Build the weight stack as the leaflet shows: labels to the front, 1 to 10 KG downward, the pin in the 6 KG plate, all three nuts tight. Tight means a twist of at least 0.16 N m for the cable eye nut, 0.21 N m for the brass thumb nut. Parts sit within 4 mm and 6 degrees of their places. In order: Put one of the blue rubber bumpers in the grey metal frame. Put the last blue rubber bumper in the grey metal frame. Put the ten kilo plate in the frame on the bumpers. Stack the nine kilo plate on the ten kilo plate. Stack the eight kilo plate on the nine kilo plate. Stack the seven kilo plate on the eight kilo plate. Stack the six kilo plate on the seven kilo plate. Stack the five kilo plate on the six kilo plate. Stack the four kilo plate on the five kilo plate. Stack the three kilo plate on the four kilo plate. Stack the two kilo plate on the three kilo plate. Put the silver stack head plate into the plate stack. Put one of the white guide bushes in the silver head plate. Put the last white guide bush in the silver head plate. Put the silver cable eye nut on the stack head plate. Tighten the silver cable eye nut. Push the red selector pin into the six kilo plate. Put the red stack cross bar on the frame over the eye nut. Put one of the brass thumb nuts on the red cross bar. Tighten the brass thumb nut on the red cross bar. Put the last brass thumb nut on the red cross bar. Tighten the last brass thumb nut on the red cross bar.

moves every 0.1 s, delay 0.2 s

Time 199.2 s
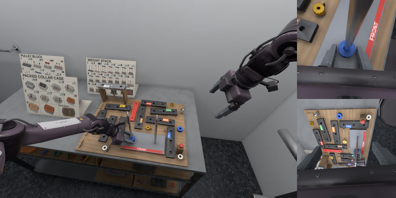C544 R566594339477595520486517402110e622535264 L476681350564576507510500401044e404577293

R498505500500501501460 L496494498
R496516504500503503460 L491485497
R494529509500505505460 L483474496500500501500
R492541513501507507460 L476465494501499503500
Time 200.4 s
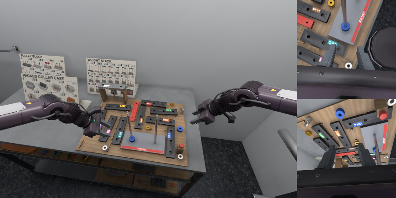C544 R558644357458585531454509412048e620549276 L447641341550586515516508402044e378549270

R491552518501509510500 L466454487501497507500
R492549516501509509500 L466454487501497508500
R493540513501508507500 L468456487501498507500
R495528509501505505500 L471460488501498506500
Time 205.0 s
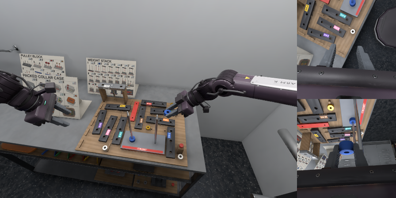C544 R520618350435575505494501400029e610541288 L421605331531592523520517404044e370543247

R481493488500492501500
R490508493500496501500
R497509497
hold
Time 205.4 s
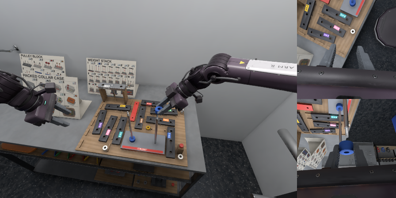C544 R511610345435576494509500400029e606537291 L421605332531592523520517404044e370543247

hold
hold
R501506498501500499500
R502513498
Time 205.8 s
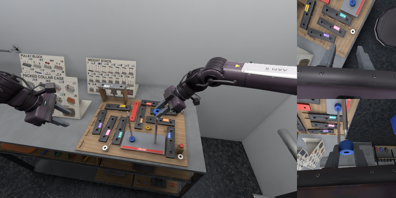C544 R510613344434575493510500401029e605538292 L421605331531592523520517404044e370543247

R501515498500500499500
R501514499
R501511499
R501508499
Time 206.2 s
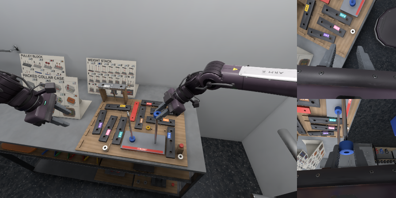C544 R510617344436576494510500401029e605539293 L421605331531592523520517404044e370543247

R501510499
R501514499
R501524499
R501535498e492513509
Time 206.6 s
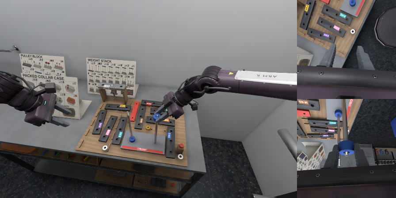C544 R510622344436576494510500401031e604541294 L421605331531592523520517404044e370543247

R501542499e489516511
R501544499e489520511
R501544498e490523510
R501545498e488526509
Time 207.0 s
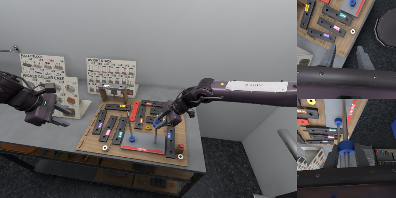C544 R510640344436576493510500401033e600550298 L421605331531592523520517404044e370544247

R501545499e485525510
R501544499
R501544499
R501542499e487534502
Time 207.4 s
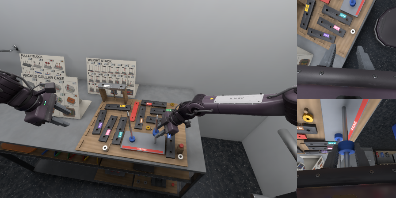C544 R510658344436576493510500401033e596557301 L421605331531592523520517404044e370543247

R501534499
R501525498
R501516499
R501509499
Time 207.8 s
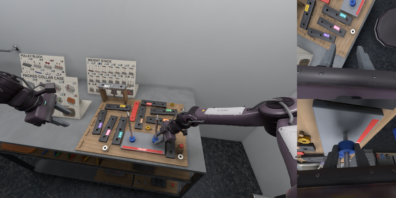C544 R510676344436576493510500401033e591571302 L421605331531592523520517404044e370543247

R501504499
hold
hold
hold
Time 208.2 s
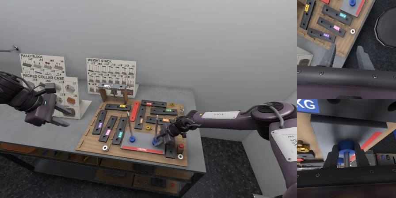C544 R510682344436576494510500401033e589574303 L421605331531592523520517404044e370543247

R501499499500500500512
hold
hold
hold
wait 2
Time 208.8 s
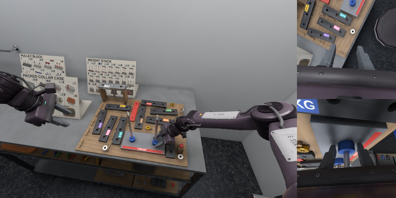C544 R510682344436576494510500401045e589574303 L421605331531592523520517404044e370543247

R504494499
R509485500
R516474500501501500500
R523465499501501498500
R529459498502502496500e526468489
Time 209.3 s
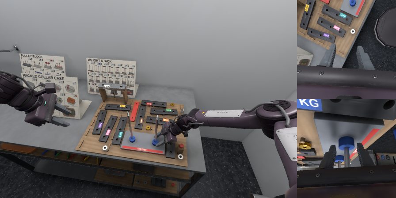C544 R514675344436577495509501400045e594570301 L421605331531592523520517404044e370543247

R533456497503503495500e530469482
R534455496503504494500e531474476
R534454496503504493500e528477474
R534454496503503493500e524476474
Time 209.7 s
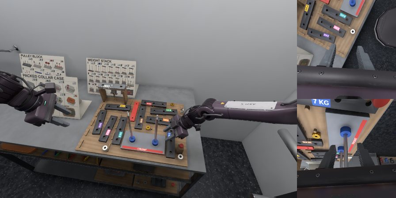C544 R528656343442581501505505400045e608556292 L421605331531592523520517404044e370543247

R534454496503503493500
R534455496503504493500
R535454497503504493500
R535453496503503493500
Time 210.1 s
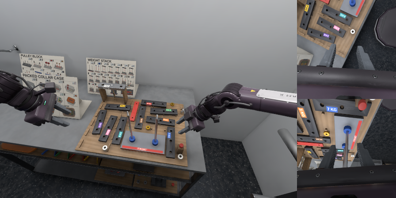C544 R543636342451587509499510400045e618547278 L421605331531592523520517404044e370543247

R535454496503503493500
R533456496503504493500
R529460497502504494500
R524467498502503495500
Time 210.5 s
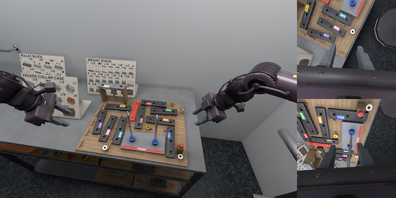C544 R557615340461591516495516401045e624544265 L421605332531592523520517404044e369543248

R517477498501501496500
R510486498500501498500
R504494499
hold
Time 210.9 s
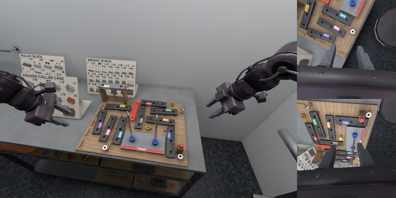C544 R565605340466592519493518402045e625544262 L421605332531592523520517404044e370543248

hold
hold
B506505500
B515514500
R498500501 B525524500
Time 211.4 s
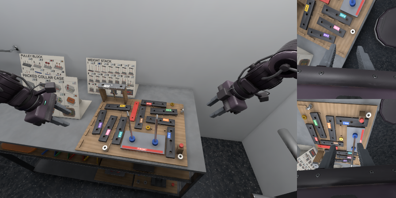C544 R565604340466592519492518402045e625544262 L421605332531592523520517404044e369543248

B534532500
B540538500
B542540500
B541539500
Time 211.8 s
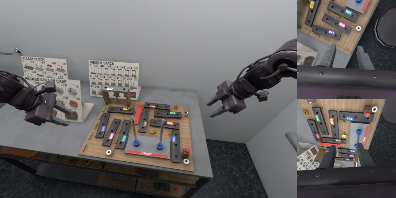C544 R565604340466592519492518402045e621544266 L420604333531592523520517404044e366543251

B537535499
R504498495501500500500 B531529499
B523521500
B512511500
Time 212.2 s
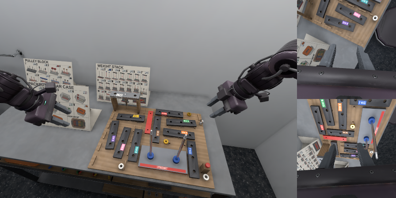C545 R566604339467592519492517402045e625544261 L421605331531592523520517404044e369543248

hold
hold
hold
hold
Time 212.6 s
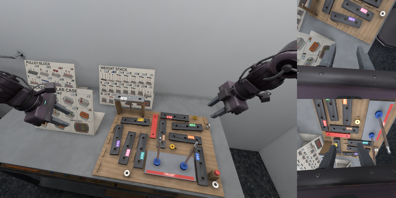C545 R566604338467592519493518402045e627544259 L421605331531592523520517404044e371543246

hold
hold
hold
hold
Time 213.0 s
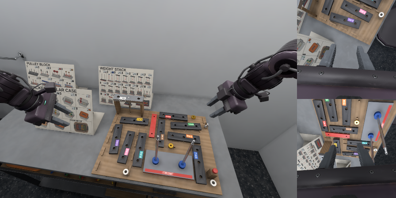C544 R565604340467592519493518402045e625544262 L421604332531592523520517404044e369543248

hold
hold
R495509502500495499513
R488519506501489497500
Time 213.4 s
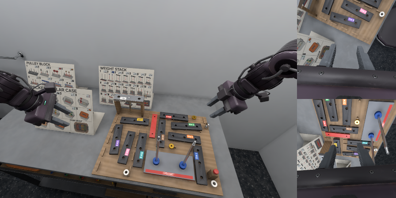C544 R566604339467592519492518402045e625544261 L421604332531592523520517404044e369543248

R482529509501484495500
R477536511501480493500
R475540512502477493500
R475541512502476493500e472495541
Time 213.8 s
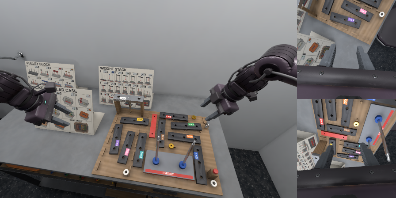C544 R561612342468594515508519402058e622542269 L421605332531592523520517404044e369543248

R475542511502476493500e465497543
R475542512502476493500
R476542513502476493500
R476542513502476493500
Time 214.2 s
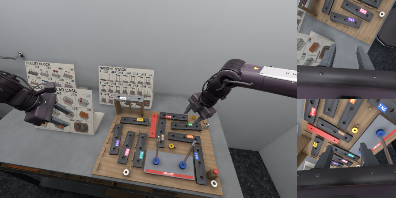C544 R548634349476597505549516415058e606540291 L421605331531592523520517404044e370543247

R476541513502476493500
R476541514503476493500e453523528
R475541514503476493500e451528524
R476541514502476493500e447532520
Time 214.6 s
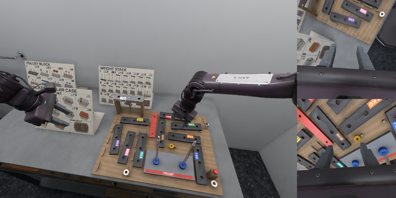C544 R539650355485599500576512436058e592545303 L421605331531592523520517404044e370543247

R478538514502477494500e448533514
R481534512502480494500e452534507
R486526509502485495500
R491517505502490497500
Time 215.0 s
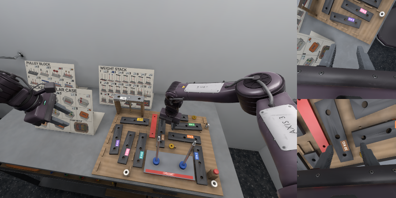C544 R527671362497600499596503472058e565562312 L421605331531592523520517404044e370543247

R497507502501495499500
hold
R502499500
hold
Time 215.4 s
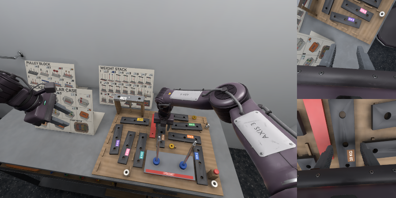C544 R524677364501600499599499485058e558566312 L421605331531592523520517404044e370543247

hold
hold
R501501498
R501504498
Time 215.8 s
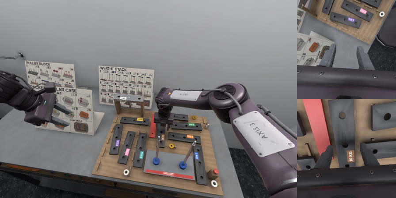C544 R524678365501600500599499484058e558566312 L421604331531592523520517404044e370543247

R501505499
R501505499501500500500
R500505499
R501505499
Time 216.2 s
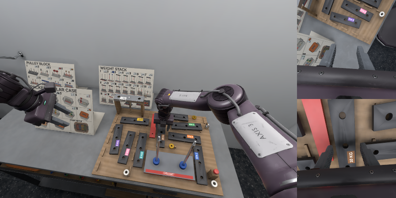C544 R523679365501600500599499484058e557567312 L421604331531592523520517404044e370543247

R501504499
R501504498
R501505498
R501505498
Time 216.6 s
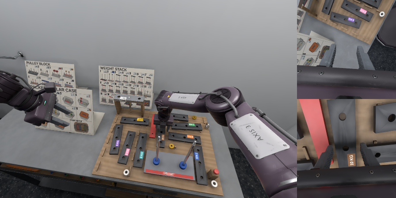C544 R523682365501600500599499484058e556569312 L421605331531592523520517404044e370543247

R501504498e496511497
R502504499
R502505499
R501505499
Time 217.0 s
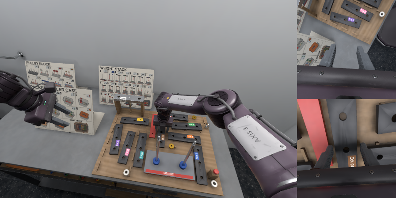C544 R523684365501600500599499484058e556573311 L421605331531592523520517404044e370543247

R501505498
R501504498
hold
R501500498
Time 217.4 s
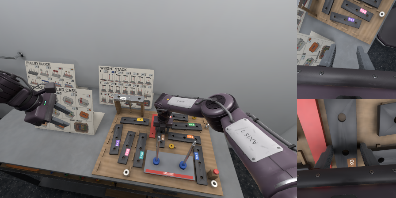C544 R523687365501600500599499484058e554574311 L421605331531592523520517404044e370543247

hold
hold
R501499499500501501460
R501499499500501501460
R501499498500500500460
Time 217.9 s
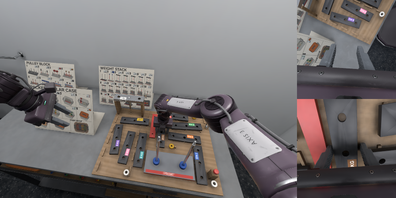C544 R523688365501600500599499484058e554575311 L421605331531592523520517404044e370543247

R501499498
R503499498500500499490
R503499498500500499490
R503497498500500500490
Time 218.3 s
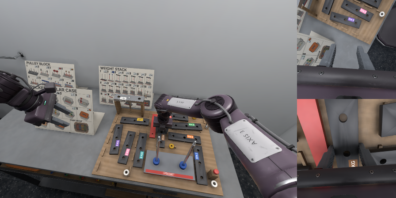C544 R523688365500600500599500484050e554575311 L421605331531592523520517404044e370543247

R503488497
R502475495500502499500
R501459492499510500500
R502447486498518501500
